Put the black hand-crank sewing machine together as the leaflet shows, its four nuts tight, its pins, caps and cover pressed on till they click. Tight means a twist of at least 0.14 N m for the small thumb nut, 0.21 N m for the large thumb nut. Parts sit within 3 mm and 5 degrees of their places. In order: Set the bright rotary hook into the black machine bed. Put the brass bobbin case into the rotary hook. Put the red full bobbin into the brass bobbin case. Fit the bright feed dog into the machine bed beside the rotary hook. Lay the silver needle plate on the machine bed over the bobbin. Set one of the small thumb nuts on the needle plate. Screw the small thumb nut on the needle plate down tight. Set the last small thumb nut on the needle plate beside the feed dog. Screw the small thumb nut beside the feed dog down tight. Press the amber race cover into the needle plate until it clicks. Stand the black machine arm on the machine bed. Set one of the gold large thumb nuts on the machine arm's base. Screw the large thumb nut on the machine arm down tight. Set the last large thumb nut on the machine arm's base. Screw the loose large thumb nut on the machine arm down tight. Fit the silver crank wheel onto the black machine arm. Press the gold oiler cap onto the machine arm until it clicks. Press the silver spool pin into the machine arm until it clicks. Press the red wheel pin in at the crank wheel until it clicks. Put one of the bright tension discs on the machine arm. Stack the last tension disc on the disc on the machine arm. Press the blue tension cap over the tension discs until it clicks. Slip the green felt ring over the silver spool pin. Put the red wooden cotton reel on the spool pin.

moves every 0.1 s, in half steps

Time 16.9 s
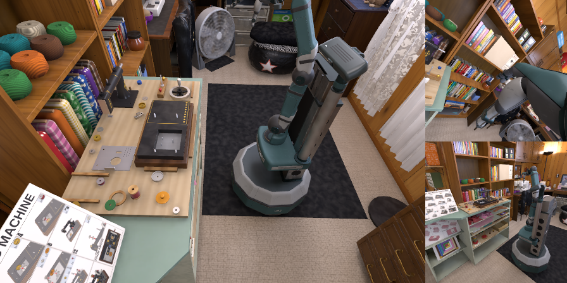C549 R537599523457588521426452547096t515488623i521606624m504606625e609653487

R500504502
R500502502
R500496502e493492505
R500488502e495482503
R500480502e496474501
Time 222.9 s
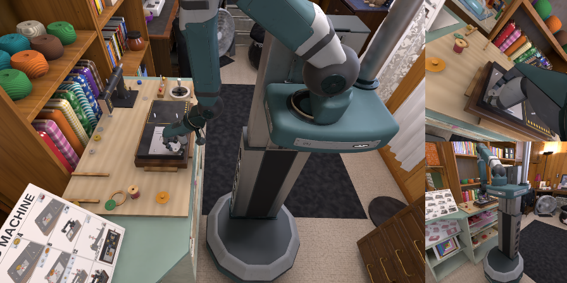C549 R471660384498600500402498521011t517530624i515567625m507545569e500521384

Rt487502500i511498500
Rt485506500i513495500
Rt490507500i509493500
Rt499510499i501491498
Rt508514498i495487496
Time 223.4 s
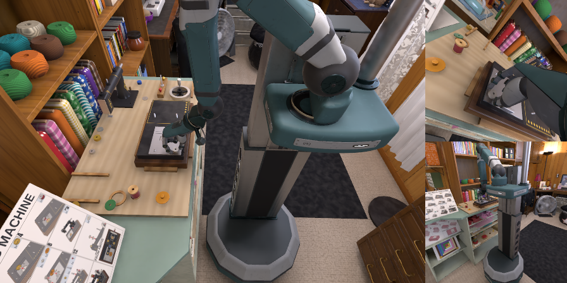C549 R471660384498600500402498521004t501535624i529562625m507545569e500521384

Rt512515497i493485495
Rt513510499i495489497
Rt513510498
Rt513511497i495490496
Rt513512496i495489495
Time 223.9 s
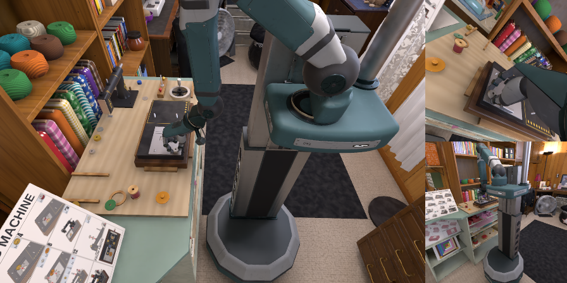C549 R471660384498600500402498521001t506536625i525560625m507545569e500521384

Rt513513495i494488494
Ri495487495
Rt512515494i496486495
Rt510517494
Rt509517494
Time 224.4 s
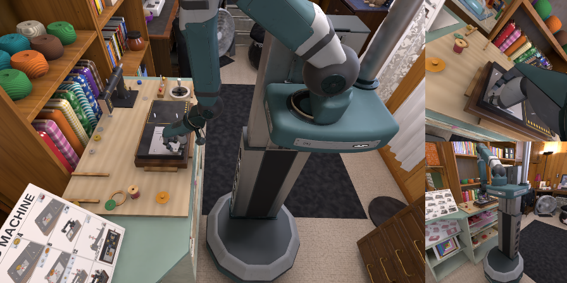C549 R471660384498600500402498521006t514533625i516563625m507545569e500521384

Rt503499500i499501500
Rt502496500i499504500
Ri499504500
Rt496497499i503503499
Rt490500500i509500500
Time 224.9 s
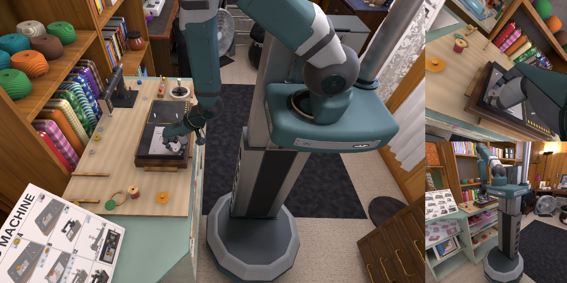C549 R471660384498600500402498521011t517530625i515567625m507545569e500521384

Rt485504500i513496500
Rt487506500i512494500
Rt495509499i504491499
Rt505513498i497488497
Rt511516498i493485496
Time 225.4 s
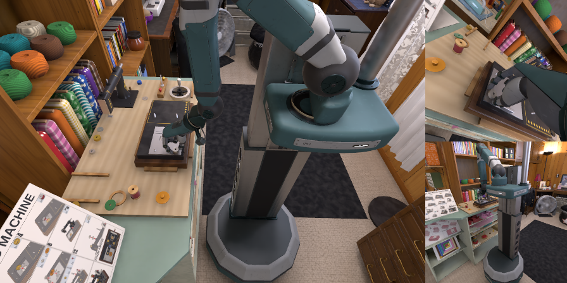C549 R471660384498600500402498521000t503537624i528559625m507545569e500521384

Rt513510499i494489497
Rt513510498
Ri495490496
Rt512512496i495489495
Rt512513495
